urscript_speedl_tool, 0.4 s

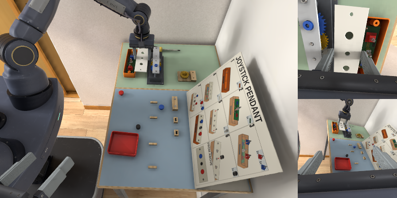R -208 402 118, 35 32 88, 89 -40 -21, 110. L -24 650 708, 0 100 0, -100 0 7, 57. Base. Camera 1524, 1 82 57, 100 -1 0

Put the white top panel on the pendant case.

speedl(in_tool([0.000, 0.000, 0.000, 0.00, 0.00, 0.00]), a=5) # right
rq_move(0) # right
speedl(in_tool([-0.011, 0.047, 0.003, 0.00, 0.00, 0.00]), a=5) # left
rq_move(145) # left
set_base([0.000, 0.000, 0.000])
